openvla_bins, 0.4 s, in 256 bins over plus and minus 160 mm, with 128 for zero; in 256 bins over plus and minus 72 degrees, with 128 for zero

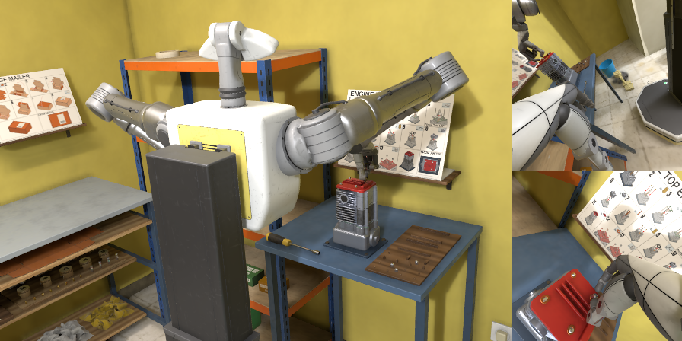R 377 28 1667, 14 97 20, 48 -24 84, 6, tips 17 35 122, 19 67 124, 7 47 80, -11 43 71. L -135 178 1747, 8 95 31, -93 -4 36, 74, tips 9 10 133, 16 -112 134, 6 -47 81, -11 -43 72. Base. Camera 817, -8 -95 -31

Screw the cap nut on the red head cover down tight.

128 128 129 119 61 113 15 128 128 128 128 128 128 128 128 128 128 128 128 128 128 128 128 128 128 182 128 128 128 128 128 128 128 128 128 128 128 128 128 128 128
